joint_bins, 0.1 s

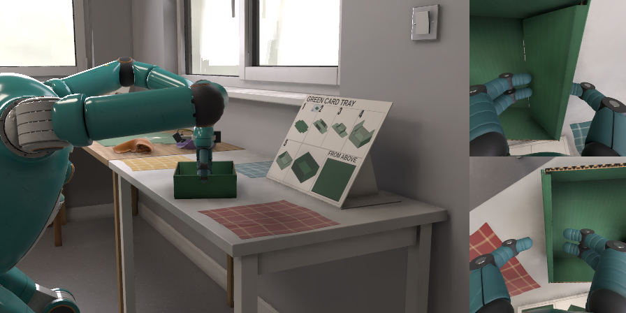R joints 125 46 -75 95 96 -92 6, 514 -23 54, -1 -1 -100, 31 95 -2, 44, tips 0 -31 132, 12 30 134, -12 30 134. L joints 137 61 -105 91 -72 73 125, 579 159 28, 1 1 -100, 33 95 1, 45, tips 0 32 129, 12 -31 131, -12 -30 131. Torso joints 271. Base. Camera 65 -1405 365, 36 92 -17, 93 -36 -1

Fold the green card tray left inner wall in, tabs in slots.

130 128 129 127 130 126 128 119 128 128 128 128 129 129 128 128 129 128 128 128 128 128 128 128 90 128 128 128 128 128 128 128 128 128 128 128 128 128
